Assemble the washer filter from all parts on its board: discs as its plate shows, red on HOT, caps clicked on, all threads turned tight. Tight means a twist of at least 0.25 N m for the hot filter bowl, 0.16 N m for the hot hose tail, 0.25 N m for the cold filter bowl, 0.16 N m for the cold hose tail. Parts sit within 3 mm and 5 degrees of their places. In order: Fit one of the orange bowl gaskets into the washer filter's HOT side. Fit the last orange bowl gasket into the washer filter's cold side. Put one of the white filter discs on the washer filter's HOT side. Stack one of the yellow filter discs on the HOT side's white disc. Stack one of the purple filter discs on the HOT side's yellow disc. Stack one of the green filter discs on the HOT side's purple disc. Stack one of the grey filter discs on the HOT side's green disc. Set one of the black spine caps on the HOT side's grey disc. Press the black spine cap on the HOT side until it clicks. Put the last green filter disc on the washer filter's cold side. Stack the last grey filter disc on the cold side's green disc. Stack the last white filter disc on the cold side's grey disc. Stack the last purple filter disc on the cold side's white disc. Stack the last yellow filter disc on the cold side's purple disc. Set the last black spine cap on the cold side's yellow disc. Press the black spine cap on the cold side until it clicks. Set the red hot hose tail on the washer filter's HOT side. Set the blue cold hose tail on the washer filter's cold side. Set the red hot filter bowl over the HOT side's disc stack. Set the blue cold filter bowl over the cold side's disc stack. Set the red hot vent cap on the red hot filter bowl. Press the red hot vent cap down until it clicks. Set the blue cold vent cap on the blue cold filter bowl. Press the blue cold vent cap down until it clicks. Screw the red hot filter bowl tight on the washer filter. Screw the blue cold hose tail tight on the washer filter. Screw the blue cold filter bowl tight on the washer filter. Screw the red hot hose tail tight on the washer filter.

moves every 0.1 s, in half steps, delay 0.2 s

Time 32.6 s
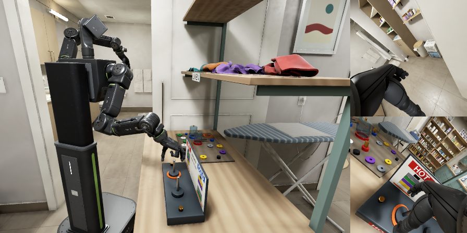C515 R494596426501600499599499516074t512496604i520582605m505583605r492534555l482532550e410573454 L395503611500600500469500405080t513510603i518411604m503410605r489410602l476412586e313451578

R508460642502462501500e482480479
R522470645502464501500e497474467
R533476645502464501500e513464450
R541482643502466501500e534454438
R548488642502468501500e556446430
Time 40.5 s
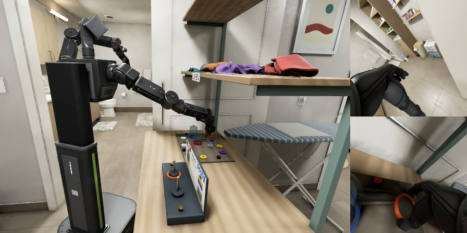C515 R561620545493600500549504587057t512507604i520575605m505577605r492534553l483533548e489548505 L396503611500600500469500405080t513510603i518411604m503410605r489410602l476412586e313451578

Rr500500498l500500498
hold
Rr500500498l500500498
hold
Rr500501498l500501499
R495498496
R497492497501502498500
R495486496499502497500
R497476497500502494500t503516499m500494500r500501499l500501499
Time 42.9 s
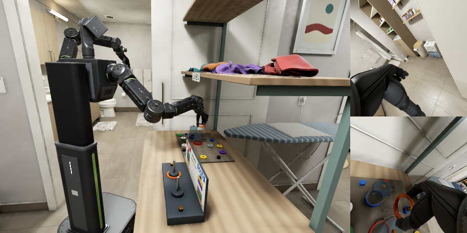C515 R539591518501600501567499574056t513505604i520574606m505575605r492536547l482535543e465556452 L396503611500600500469500405080t513510603i518411604m503410605r489410602l476412586e313451578

R418466376499526502500
R419470374497528501500
R421472373499528502500
R424474372499530502500
R427476369499530502500
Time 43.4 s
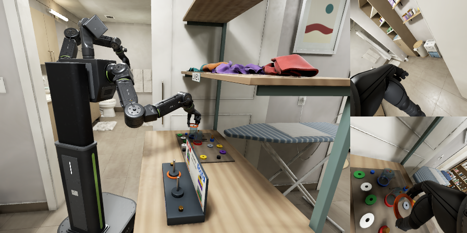C515 R524583494501600500579499561056t513505604i520574606m505575605r492536547l482535543e442556438 L396503611500600500469500405080t513510603i518411604m503410605r489410602l476412586e313451578

R428480367499532502500
R431482364499532502500
R433484363499532502500
R438486362499534502500
R442486361499534502500
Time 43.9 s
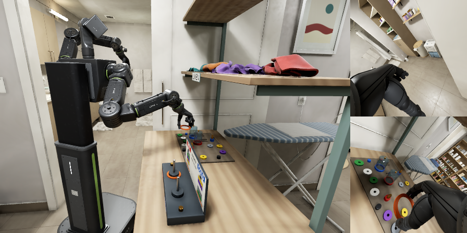C515 R510579468501600500590499543056t513505604i520574606m505575605r492536547l482535543e419553432 L396503611500600500469500405080t513510603i518411604m503410605r489410602l476412586e313451578

R449488360500536500500e425494510
R454490357500536500500e448522527
R461496355500536500500e474548540
R467502355499538502500e499560544
R474506355499538502500e520556539
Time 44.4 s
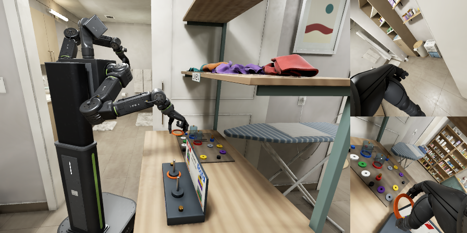C515 R500576440501600500598499520056t513505604i520574606m505575605r492536547l482535543e405553435 L395502611500600500469500405080t513510603i518411604m503410605r489410602l476412586e313451578

R482512356499538502500e521524514
R491518355499538502500e517492489
R500522354497538501500
R510528355498536499500
R520534363498536499500e555486481
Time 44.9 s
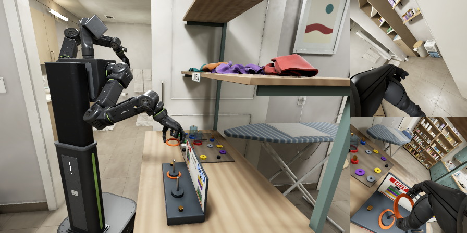C515 R496578412500600501600500495056t513505604i520574606m505575605r492536547l482535543e409557437 L396503611500600500469500405080t513510603i518411604m503410605r489410602l476412586e313451578

R526542382498532499500e563494488
R528546406497528501500
R525544435497522501500
R519538458497518501500
R510528478498512499500
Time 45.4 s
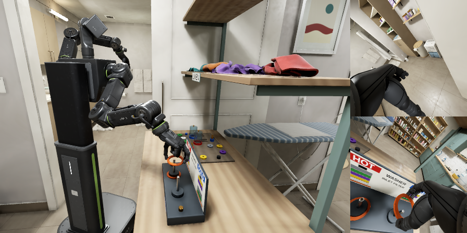C515 R500585387500600501596500473056t513505604i520574606m505575605r492536547l482535543e419554434 L396502611500600500469500405080t513510603i518411604m503410605r489410602l476412586e313451578

R505518491498508499500
hold
hold
hold
Ri500488499m500495499
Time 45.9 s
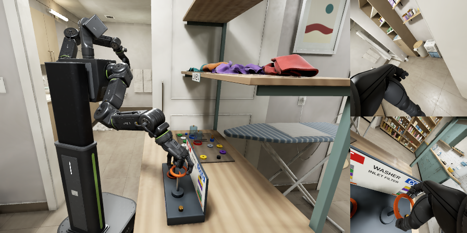C515 R502589383500600500594500466056t513505604i520574606m505575605r492536547l482535543e422555434 L395503611500600500469500405080t513510603i518411604m503410605r489410602l476412586e313451578

hold
hold
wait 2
R499500504
hold
hold
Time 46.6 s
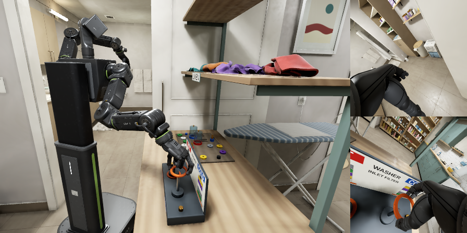C515 R502589383500600500594500466056t513505604i521574605m505575605r492536547l482535543e422555434 L395503611500600500469500405080t513510603i518411604m503410605r489410602l476412586e313451578

hold
hold
R497510503493500502500
R495524507486500504500
R495542507486500504500
R496554505
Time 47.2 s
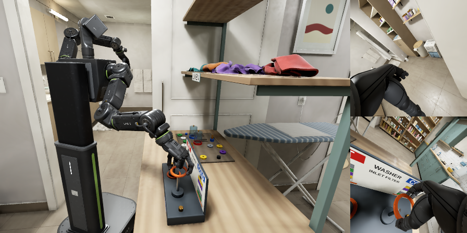C515 R502591384499600497594500466056t513505604i521574605m505575605r492536547l482535543e421556435 L395502611500600500469500405080t513510603i518411604m503410605r489410602l476412586e313451578

R497560501
R499562502
R498562499
R499560502
R497550501
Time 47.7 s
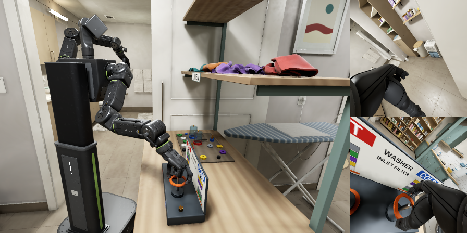C515 R502603384498600494594500466056t513505604i521574605m505575605r492536547l482535543e422560438 L396502611500600500469500405080t513510603i518411604m503410605r489410602l476412586e313451578

R497538501t503517499i498489500
R498526499
R498518499
R498512499
R497510501
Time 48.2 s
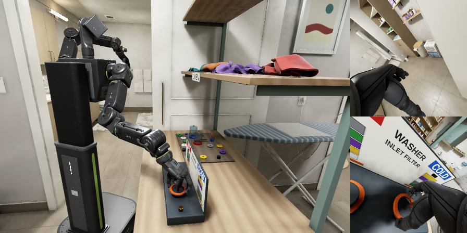C515 R502611384498600494594500466056t514505605i520574605m505575605r492536547l482535543e423562440 L396503611500600500469500405080t513510603i518411604m503410605r489410602l476412586e313451578

R497512501t500517499
R497514501
hold
hold
hold
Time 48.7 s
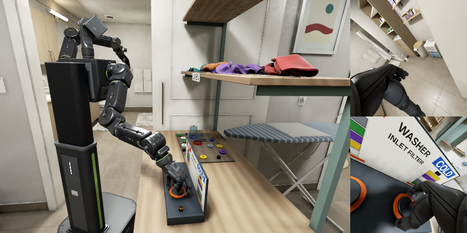C515 R502613384498600494594500466056t513505605i520574605m505575605r492536547l482535543e424562440 L395503611500600500469500405080t513510603i518411604m503410605r489410602l476412586e313451578

hold
R498500499507500498500t500509500i500494500m500498500
R499500497514498496500t500499500i500499500m500499500
R499500497514500496500i500501500m500501500
Rt500499500i500502500m500502500
Rt500499500i500503500m500503500
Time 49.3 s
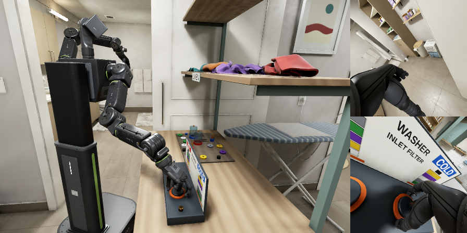C515 R502614384499600499594500466059t513503604i520574605m505575605r492536547l482535543e425562440 L395503611500600500469500405080t513510603i518411604m503410605r489410602l476412586e313451578

Rt500498500i500503500m500504500
Rt500493500i500505500m500508500r500500501l500499503
Rt500494500m500508500r500497503
Rt500496500m500507500r500498505l500498505
Rm500505500r500499503
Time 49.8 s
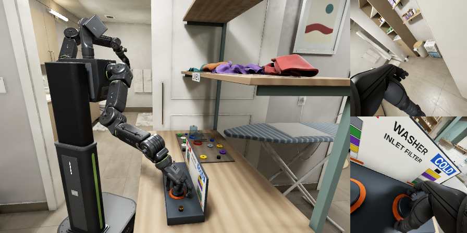C515 R502614384500600500594500466071t513497604i520580605m505582605r492535549l482534545e425561439 L395503611500600500469500405080t513510603i518411604m503410605r489410602l476412586e313451578

Rr500500502l500500502
Rt500501500r500500502l501500501
R497492501500498500500m500500501l501500501
R497482501m500499501r500500502
R495464507500496500500m500497500r500500502l500500501
R491444514500492500500m500496500l500500501
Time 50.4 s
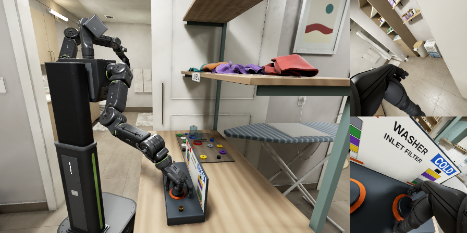C515 R502613384500600500594500466074t513497604i520581605m505586605r492534553l482533549e425561439 L396503611500600500469500405080t513510603i518411604m503410605r489410602l476412586e313451578

R482426534501482498500e459496496
R472416558501470498500m500498500e443498499
R464418585501460498500
R463430608500454500500
R467446626500450500500e442518527
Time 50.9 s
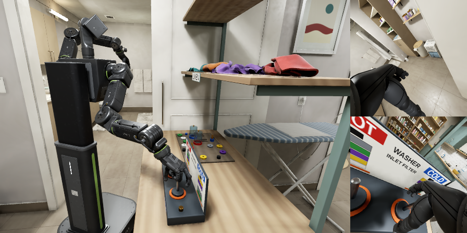C515 R499601390500600500597500476071t513497604i520581605m505582605r492534555l482533550e416560439 L396503611500600500469500405080t513510603i518411604m503410605r489410602l476412586e313451578

R474462637502452501500e453524532
R482476644502454501500
R489488647502458501500
R497498649502462501500
R503506649502464501500
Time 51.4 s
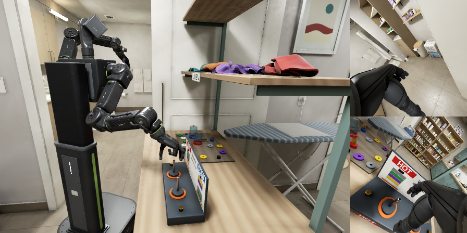C515 R493592418500600499599500511071t513497604i520581605m505582605r492534555l482533550e406564444 L395503611500600500469500405080t513510603i518411604m503410605r489410602l476412586e313451578

R508512649504468501500
R515516647502470501500e500520525
R519520646503474499500e501504504
R524524644503476499500e506488483
R529530643503480499500e518476466
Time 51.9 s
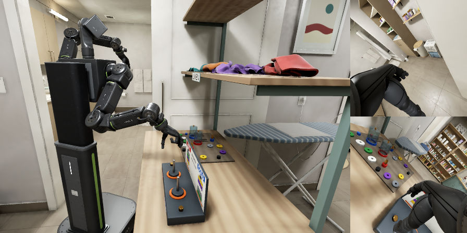C515 R495594444500600499595500530071t513497604i520581605m505582605r492534555l482533550e404568449 L395503611500600500469500405080t513510603i518411604m503410605r489410602l476412586e313451578

R532534640502482501500e538478464
R537538638502484501500e554498485
R541542637502486501500
R547544635503488499500
R550546630e581536530
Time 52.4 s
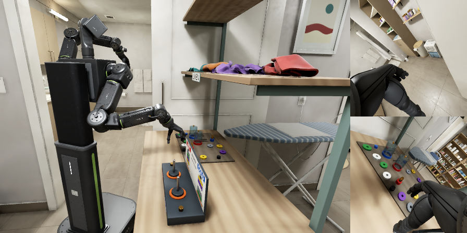C515 R501600471500600499591501542071t513497604i520581605m505582605r492534555l482533550e411566446 L395502611500600500469500405080t513510603i518411604m503410605r489410602l476412586e313451578

R551544617501494498500e584522521
R548542599501494498500e585504504
R539536577e576492495
R530528555503494499500e562488492
R520520534e542492495
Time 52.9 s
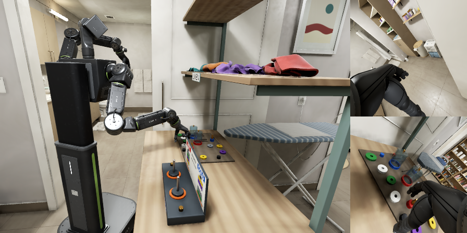C515 R511609495500600499588500547071t513497604i520581605m505582605r492534555l482533550e427571449 L396503612500600500469500405080t513510603i518411604m503410605r489410602l476412586e313451578

R511512518500496500500e523496500
R504506508500496500500
hold
hold
hold
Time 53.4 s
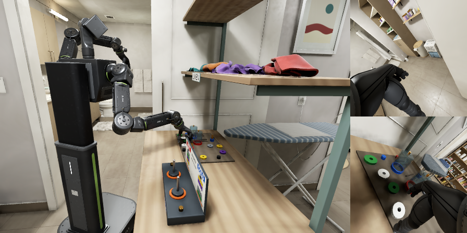C515 R515613502500600500587500550071t513497604i520581605m505582605r492534555l482533550e433570449 L396503611500600500469500405080t513510603i518411604m503410605r489410602l476412586e313451578

hold
hold
hold
R497498497
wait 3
R499500497t500503500i499498500m500497500
R499502497t500505500i499495500m500495500
R499514497t500505500m500495500
R498526499t500505500i500496500m500495500
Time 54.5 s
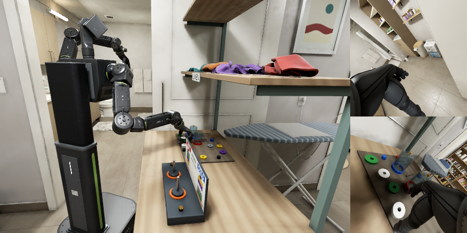C515 R515613501500600500587500550066t513500605i520579605m505579605r492534555l482533550e433569449 L396503611500600500469500405080t513510603i518411604m503410605r489410602l476412586e313451578

R498532499t500505500i500496500m500495500
R498532499t500505500i500495500m500495500
R498526499t500505500m500495500
R498518499t500504500i500496500m500495500
R498510499t500504500i500495500m500495500
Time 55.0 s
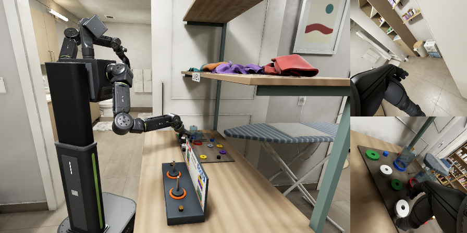C515 R515619501500600500587500550052t513507605i520572605m505572605r492534555l482533550e432571450 L396503611500600500469500405080t513510603i518411604m503410605r489410602l476412586e313451578

Rt500504500m500495500
Rt500504500i500495500m500495500
Rt500504500i500495500m500495500
Rt500504500i500495500m500495500
Rt500504500i500495500m500495500
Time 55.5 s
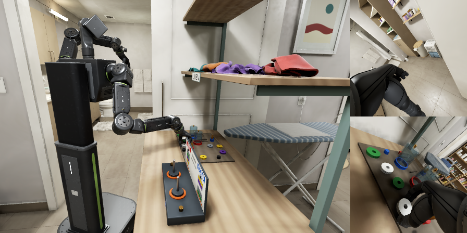C515 R515620501500600500587500550039t513513605i520565605m505564605r492534555l482533550e432571450 L396503611500600500469500405080t513510603i518411604m503410605r489410602l476412586e313451578

Rt500504500i500495500m500495500
Rt500504500i500495500m500495500
Ri500498499m500498499
Rt500513498i500495499m500495498r500500499l500500499
R497494497t501521495i499491498m500492497r500500497l500500498
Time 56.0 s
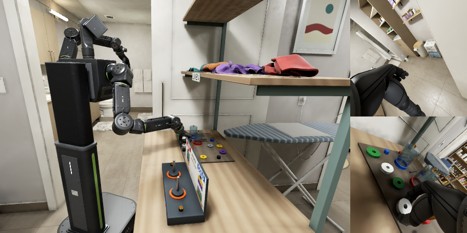C515 R515620501500600500587500550032t513515605i520560605m505559605r492534555l482533550e432571450 L396503611500600500469500405080t513510603i518411604m503410605r489410602l476412586e313451578

R496486494t502523493i499490497m500490496l501500498
R491476482500504500500t502523493i499487497m500488496l501500498
R484464467500506500500r500500498l501500498
R473456444501510498500r500500498
R462450419501514498500i498487497r500500498l500500498
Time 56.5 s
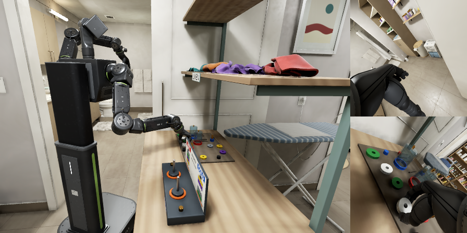C515 R514618499500600500587500549029t513518604i521560605m505559605r492534552l483533547e431570449 L396503612500600500469500405080t513510603i518411604m503410605r489410602l476412586e313451578

R452448399500520500500
R447448384500524500500r500500498l500500498
R446452375500526500500
R449456372500528500500
R452458369500528500500e423434461
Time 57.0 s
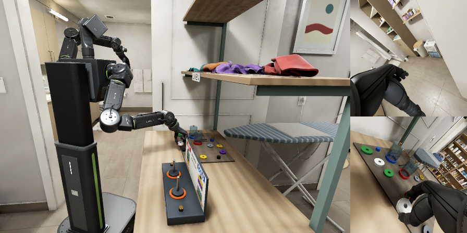C515 R506608480500600500593500537029t513517604i520560605m505558605r492533549l482533545e416562440 L396503611500600500469500405080t513510603i518411604m503410605r489410602l476412586e313451578

R457458369500530500500r499501499l500501499e438406447
R462458366500528500500e447394446
R469456364500528500500e453418465
R478456363500526500500e456452487
R484456363500524500500t503523494r500501499l500501499e466478501
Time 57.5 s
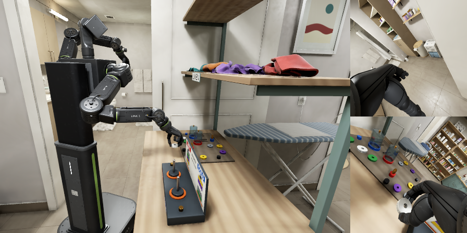C515 R497600454500600500598500518029t513517604i520560605m505558605r491534548l482534543e403545431 L395503611500600500469500405080t513510603i518411604m503410605r489410602l476412586e313451578

R490454363500520500500e480488502
R496454365500518500500e494492498
R503456374498514499500e510502497
R509462389498510499500e521516501
R512470411e526524505
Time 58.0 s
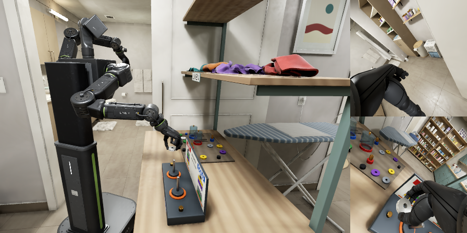C515 R496591427500600501600500504029t514517605i520560605m505558605r492535547l482535543e399542430 L395503611500600500469500405080t513510603i518411604m503410605r489410602l476412586e313451578

R510478436498506499500e526524505
R506486458e520520505
R504492476e514520507
R500496487500502500500e511516506
Re507512505
